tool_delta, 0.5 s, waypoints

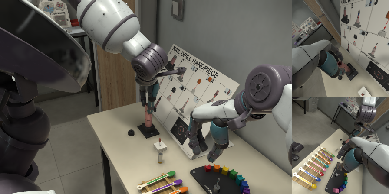R 153 431 474, 1 100 0, -55 1 83, 17, tips 21 39 153, 34 77 155, 9 77 154. L 15 507 802, 1 100 0, 19 -1 -98, 32, tips 21 -31 153, 34 -84 155, 9 -84 155. Camera 628, 0 51 86, 100 -1 0

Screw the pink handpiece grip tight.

R500500500500500500501t500500500i500501500m500500500 L501501500501498407486t500494500i500508500m500509500
